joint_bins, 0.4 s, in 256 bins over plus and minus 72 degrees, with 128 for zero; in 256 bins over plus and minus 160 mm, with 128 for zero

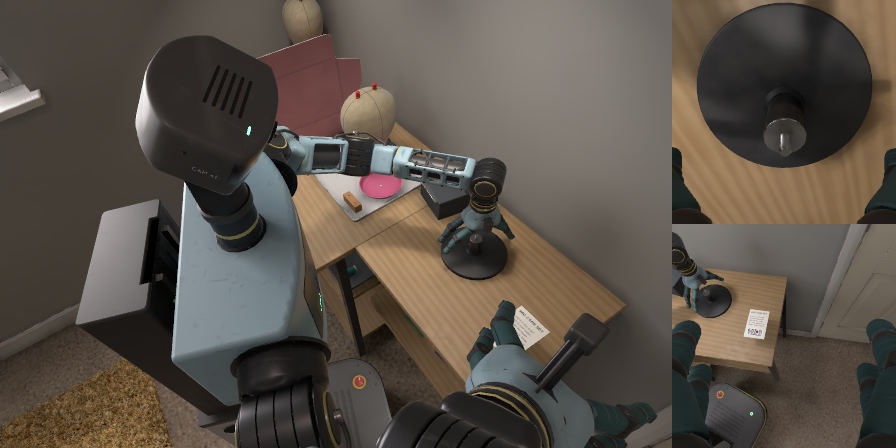R joints 5 82 56 136 -66 92 -66, 341 -262 529, 65 36 -67, 48 -88 -1, 112, tips 19 -66 131, 19 66 131, -19 66 131, -19 -66 131. L joints 46 31 -55 78 53 -89 -147, 524 206 64, 0 0 -100, 100 -2 0, 112, tips 19 84 121, 19 -84 120, -19 -84 121, -19 84 121. Torso joints 735. Base. Camera 170 -363 934, 1 64 -77, 97 -19 -14

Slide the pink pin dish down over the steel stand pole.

128 128 128 128 128 128 128 255 128 128 128 128 128 128 128 128 128 128 128 128 118 151 140 166 124 123 165 255 128 126 129 128 130 129 128 129 128 128 127 129 128 128 128 128
